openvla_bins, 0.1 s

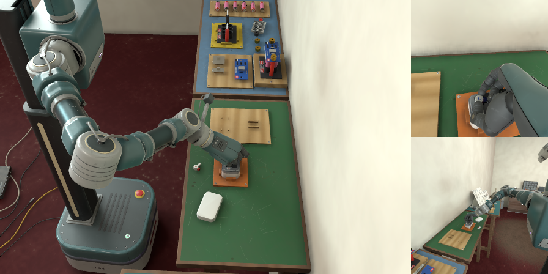R 92 49 1317, 29 29 91, 84 37 -39, 4, tips 17 33 106, 18 59 108, 7 44 68, -10 41 60, -21 40 55. Base. Camera 1049, 0 -68 -74

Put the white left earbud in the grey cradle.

128 128 128 128 128 128 16 128 127 128 128 128 128 128 128 128 128 128 128 128 128 128 128 128 128
